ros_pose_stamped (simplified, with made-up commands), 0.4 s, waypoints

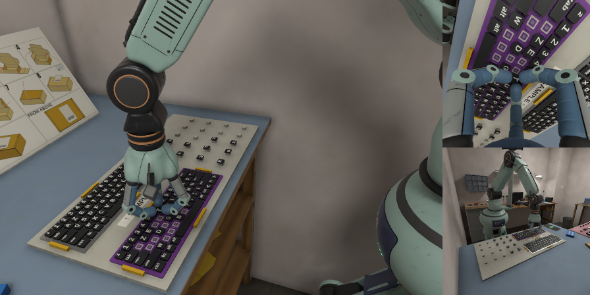R 454 138 28, 0 0 -100, 100 3 0, 13, tips 0 -15 133, 12 6 133, -13 7 133. Base. Camera 180 513 435, 31 -80 -52, -94 -35 -2
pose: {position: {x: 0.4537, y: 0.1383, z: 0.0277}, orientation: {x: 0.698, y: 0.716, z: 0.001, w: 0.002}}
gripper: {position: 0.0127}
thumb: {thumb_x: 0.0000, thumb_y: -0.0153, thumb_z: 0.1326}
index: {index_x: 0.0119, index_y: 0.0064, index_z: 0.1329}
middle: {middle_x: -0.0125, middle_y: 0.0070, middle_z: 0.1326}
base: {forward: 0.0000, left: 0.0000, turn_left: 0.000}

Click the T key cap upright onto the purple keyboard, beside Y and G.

pose: {position: {x: 0.4532, y: 0.1409, z: 0.0159}, orientation: {x: 0.698, y: 0.716, z: 0.003, w: 0.000}}
gripper: {position: 0.0000}
thumb: {thumb_x: 0.0000, thumb_y: -0.0110, thumb_z: 0.1301}
index: {index_x: 0.0058, index_y: 0.0028, index_z: 0.1285}
middle: {middle_x: -0.0066, middle_y: 0.0042, middle_z: 0.1284}
base: {forward: 0.0003, left: -0.0002, turn_left: 0.000}
